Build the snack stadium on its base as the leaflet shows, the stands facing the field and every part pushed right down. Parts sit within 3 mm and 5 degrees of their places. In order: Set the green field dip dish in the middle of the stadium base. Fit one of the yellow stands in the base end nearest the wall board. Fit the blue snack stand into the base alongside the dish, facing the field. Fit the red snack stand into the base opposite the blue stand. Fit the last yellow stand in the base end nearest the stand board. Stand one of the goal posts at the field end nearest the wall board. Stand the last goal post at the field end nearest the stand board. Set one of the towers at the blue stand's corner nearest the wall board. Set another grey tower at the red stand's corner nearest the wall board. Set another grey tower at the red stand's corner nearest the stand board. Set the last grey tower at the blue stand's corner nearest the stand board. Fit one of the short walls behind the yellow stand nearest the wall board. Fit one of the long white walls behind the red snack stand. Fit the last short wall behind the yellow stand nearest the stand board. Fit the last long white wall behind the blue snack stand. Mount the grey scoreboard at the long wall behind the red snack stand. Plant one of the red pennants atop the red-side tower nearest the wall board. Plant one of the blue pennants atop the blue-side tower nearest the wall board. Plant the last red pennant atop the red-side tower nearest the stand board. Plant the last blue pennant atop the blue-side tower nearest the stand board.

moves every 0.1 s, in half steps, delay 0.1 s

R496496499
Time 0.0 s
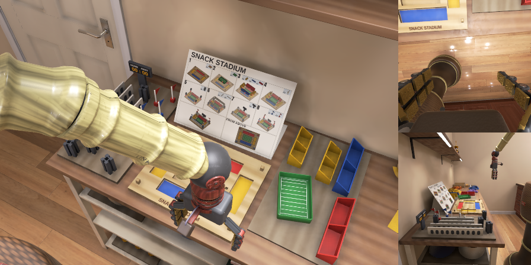C550 R502694343499600500586500450132e429553319

B502498500
B506492500
R500498500 B513485499
B519478499
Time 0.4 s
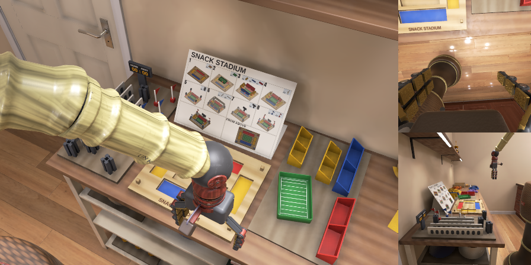C550 R505694344500600500586500450132e434553320

B525471499
B530465499
B534461499
B537457499
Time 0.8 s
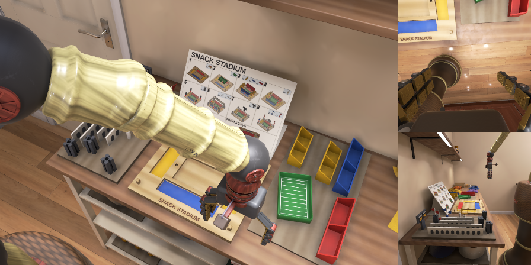C550 R522694347500600500586500449132e447553323

B539455499
B540454498
B539454498
B537456499
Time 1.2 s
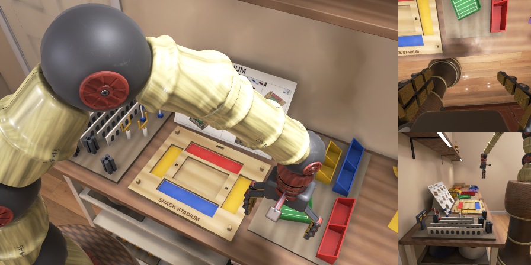C550 R551694351499600500586501449132e478553328

B534460499
B531465499
B526470499
B520476499
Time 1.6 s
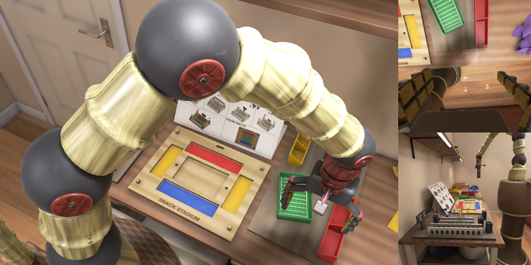C550 R569694354499600500586501449132e493553330

B514483499
B508491500
hold
hold
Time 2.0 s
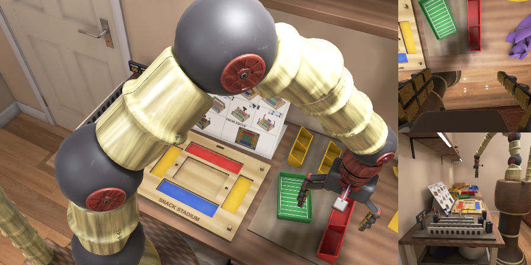C550 R577694355499600500586501449132e503552332

hold
hold
hold
hold
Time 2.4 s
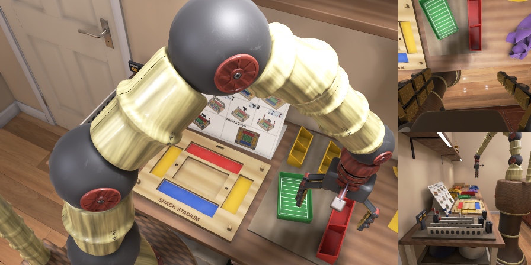C550 R577694355499600500586500449132e504553332

hold
hold
R494496498
R496504499e507512504
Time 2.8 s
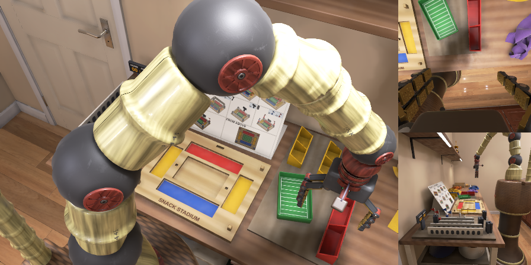C550 R577694355499600500586500449132e504553332

R498518499e507524504
R498532499e507538504
R498542499e507546504
R496548499e509548505
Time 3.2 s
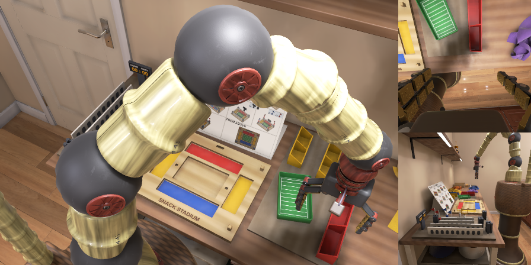C550 R577701355499600500586501449132e505560332

R496544499e507546504
R496536499e503544503
R498538499e503544503
R498538499e505544504
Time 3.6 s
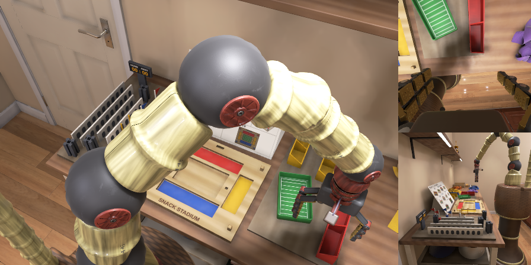C550 R577711355499600500586500449132e505569332

R498538499e505544504
R496534499e503542503
R496534499e503542503
R496534499e503542503
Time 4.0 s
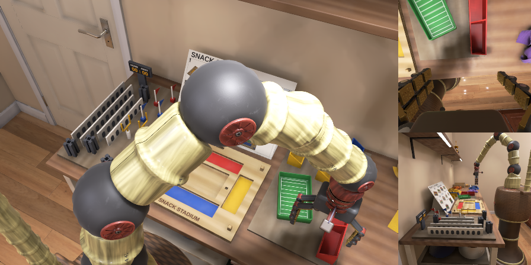C550 R577720355499600500586501449132e505577332

R496536499e503542503
R498530499e501540502
R498516499e498532501
hold
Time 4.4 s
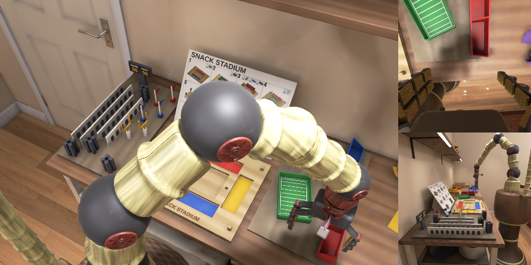C550 R577727355499600500586500449132e504585332

R496496499
hold
hold
hold
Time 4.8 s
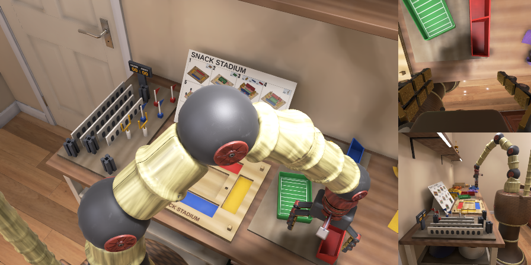C550 R577727355499600500586500449132e504585332

R497506503
R496514507500498500494
R496520520500496500500
R497524537500492500500
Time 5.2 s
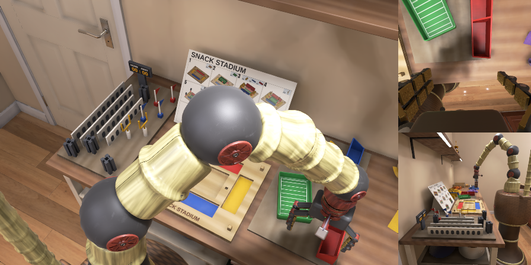C550 R577729356499600500586501450132e505586333

R495530557501488498500
R495532576501484498500
R493534590502480499500
R493534598502478499500
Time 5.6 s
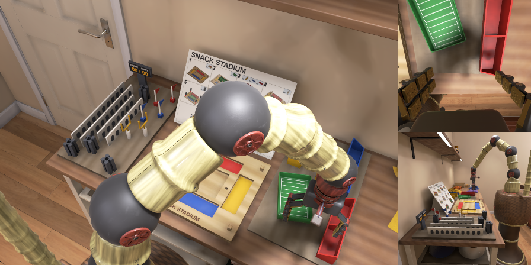C550 R577737373499600499592500460126e511592343

R494532601502478499500
R494530601502480499500
R495530592502482499500
R494528582502482499500
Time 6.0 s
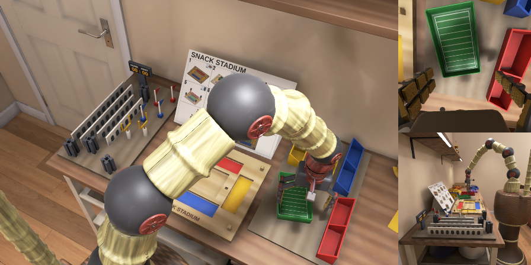C550 R577745394500600499597500474126e515600355

R495522565502486499500
R496518547502490499500
R497512524502494499500
R497508510
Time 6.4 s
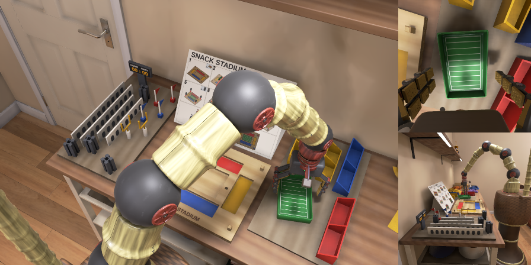C550 R576750405500600499598500482126e517605362

R498502501
R498498499502500501500
hold
hold
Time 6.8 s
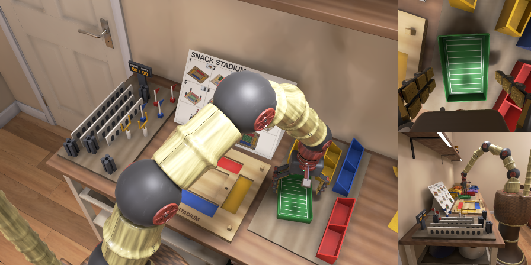C550 R576751406500600500598500483126e517605362

hold
hold
R496496499
R494494498
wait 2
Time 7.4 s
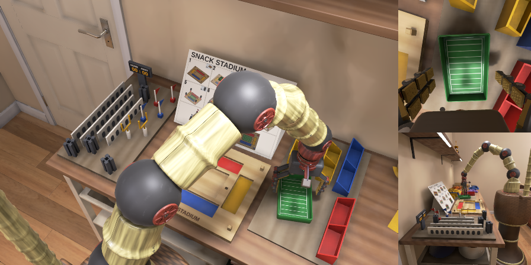C550 R576750406500600500598500483126e517605362

hold
R499504498
R501512498
R501526496
R501536498
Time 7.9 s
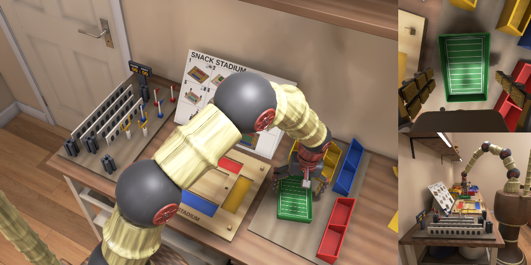C550 R576752405500600500598500483126e518606362

R499530498
R498516499
R496504499
R496498499
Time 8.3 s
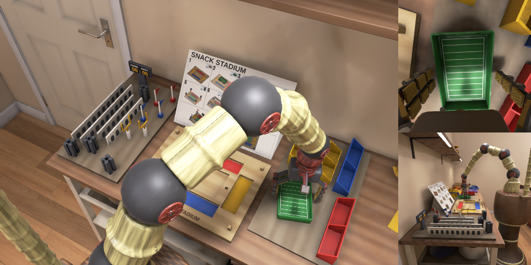C550 R577759405500600500598500483126e520610364

hold
R498496499500498500460
R498496499500498500460
R498496499500500500460
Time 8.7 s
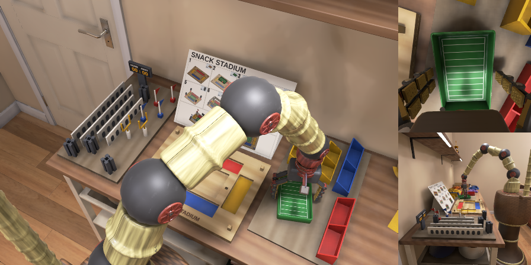C550 R576759405500600500599500483126e520610364

R498496499
hold
R498496499501500498460
R498496499501500498460
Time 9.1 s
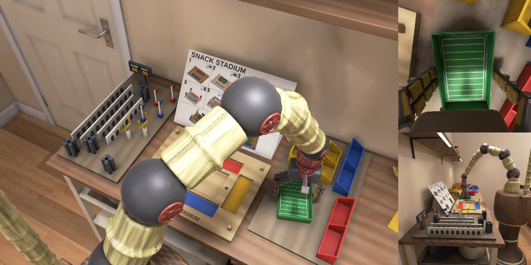C550 R577759405500600500599500483110e520610364

R498496499500500500490
R498498499500500500490
R498498499500500500490
hold
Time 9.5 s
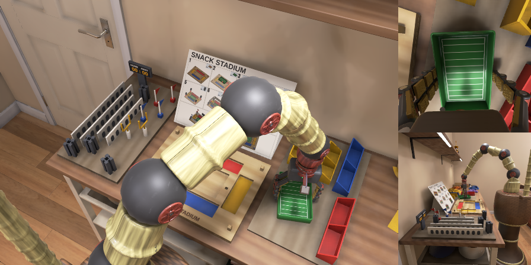C550 R577759405500600500599500483109e520610364

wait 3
R494476500
R487456500500496500500
R475440505501490498500
R456440507500482500500
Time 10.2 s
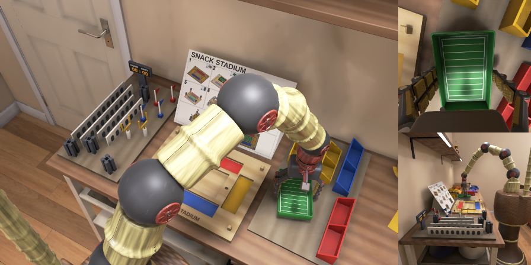C550 R574752406500600501599500487109e516605362

R435446515500472500500
R414458522498464501500
R398472525498458501500
R391482529499452502500
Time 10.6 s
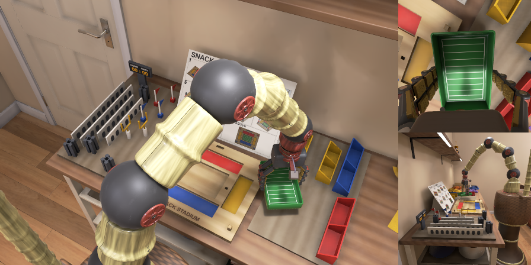C550 R560743410501600500600499508109e507598361

R387492528501450502500
R385502527499450502500
R385510527499450502500
R387514528499450502500
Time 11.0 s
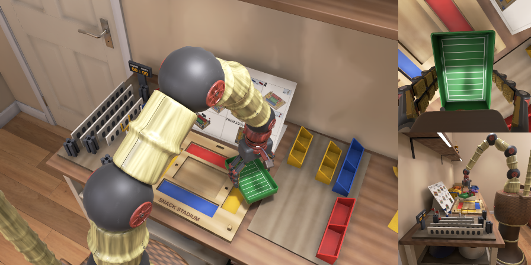C550 R536743417501600500590499544109e495593363

R389518529501450502500
R389520527501452502500
R396522525501456502500
R408522520501460502500
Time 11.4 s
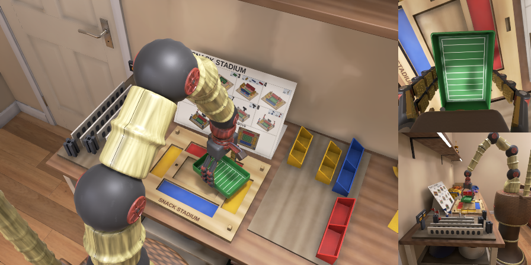C550 R510748424501600499565500576109e482593370

R430520516501468502500
R451518510499476502500
R471514506499486502500
R487510502501494502500
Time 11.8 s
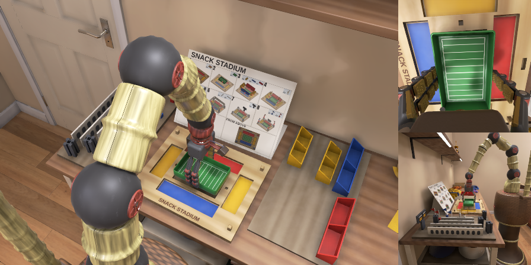C550 R498753427501600499550501587109e477595374

hold
R501498496
hold
hold
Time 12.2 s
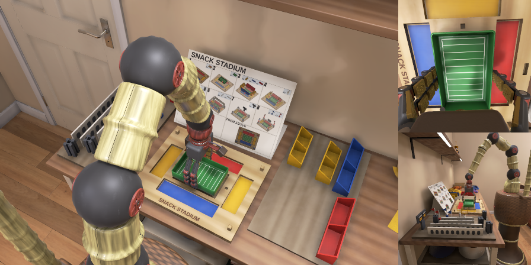C550 R498754427500600500549500587109e477596374

hold
hold
hold
R503496497
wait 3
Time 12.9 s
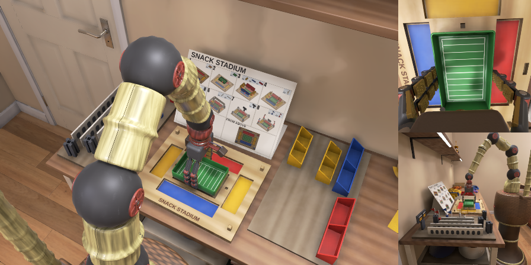C550 R498754427500600500549500587109e478596374

R503498497
hold
R503500497
R503500497
R501502496
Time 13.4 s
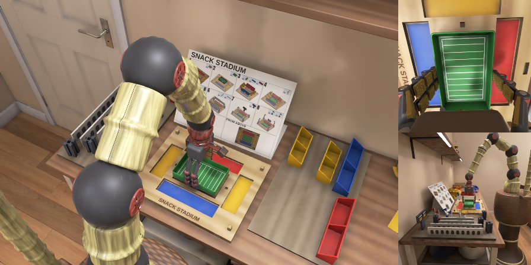C550 R498754427500600500549500587109e478596375

R501504498
R501506498
R501506498
R501506498
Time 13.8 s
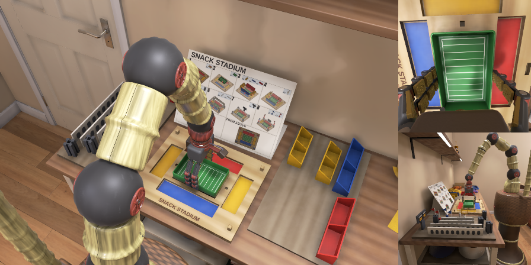C550 R498756427500600500549500587109e478597376

R501506496
R501504496
R501504498
R501504498
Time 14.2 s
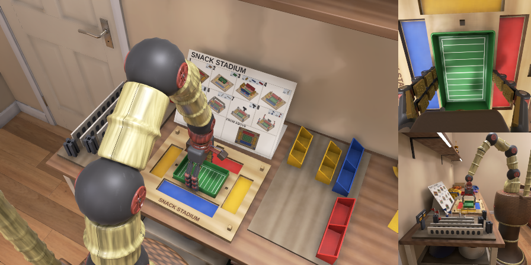C550 R498758427500600500549500587109e479598377

R501506496
R501508496
R501496498
hold
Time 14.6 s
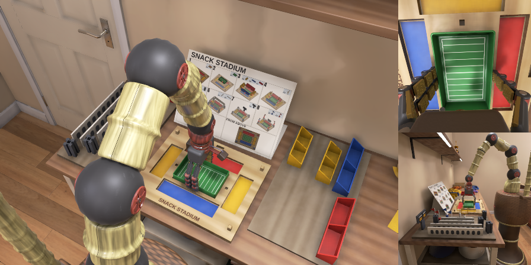C550 R498758427500600500549500587109e479599377

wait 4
R501498496500500500511
hold
hold
hold
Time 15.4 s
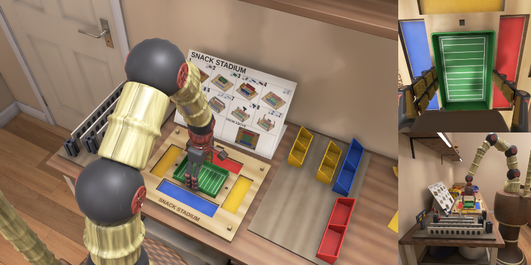C550 R498758427500600500549500587109e479599377

hold
hold
hold
hold
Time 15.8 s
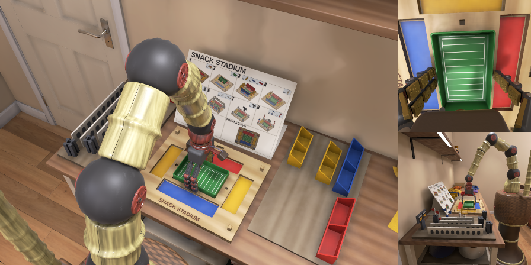C550 R498759427500600500549500587120e479599377

R501492498
R501478498
R501464498
R503458497500502500500
R511458497500504500460
